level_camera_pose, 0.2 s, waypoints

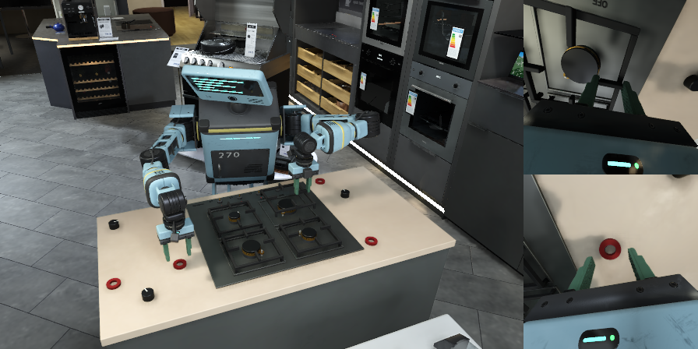R -280 894 1046, -1 100 0, -91 -1 -42, 60. L 162 856 1392, -1 100 0, 94 1 35, 40. Base. Camera 1812, 0 49 87, 100 0 0
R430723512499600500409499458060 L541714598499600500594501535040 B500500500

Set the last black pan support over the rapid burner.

L541719598499600499594501534030
